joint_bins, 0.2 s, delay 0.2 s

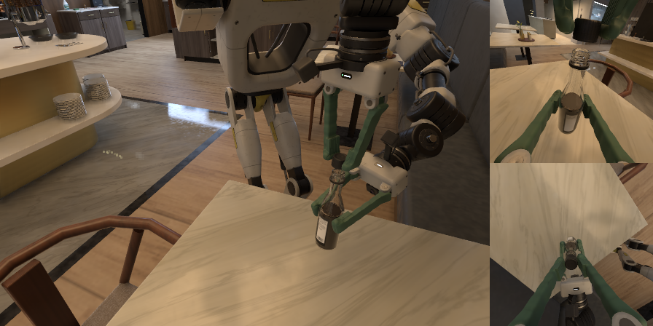R joints 143 11 -127 74 -67 32 -131, 666 -184 283, 0 -1 -100, -98 -22 0, 25. L joints 85 5 -72 58 -30 13 42, 668 -190 152, 17 -92 -36, -99 -17 -3, 40. Torso joints 452. Camera 999 -478 538, -79 28 -54, 35 94 -2

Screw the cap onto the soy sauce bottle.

125 128 128 128 130 126 129 0 128 128 128 127 128 128 128 63 128
